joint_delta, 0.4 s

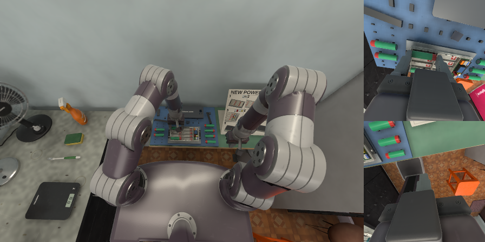R joints 16 9 54 112 -3 5 -13, 293 -256 1001, 0 0 -100, 1 -100 0, 0. L joints -21 51 19 94 0 15 22, 425 47 938, 0 0 -100, 1 -100 0, 64. Torso joints 871. Base. Camera 10 1 1731, 50 2 -86, 3 -100 0

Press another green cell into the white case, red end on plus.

R500501499498500501501501 L501518502487501494499491 B500500500
